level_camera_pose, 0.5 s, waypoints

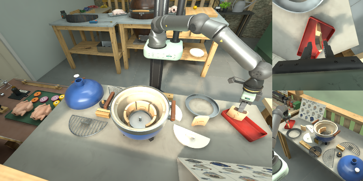R 544 547 428, 10 99 -9, 67 0 75, 32. Base. Camera 644, -3 68 73, 100 4 0
R636637357510599491567500575032 B500500500

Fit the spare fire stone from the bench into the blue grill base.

R621627355509600495550500587032
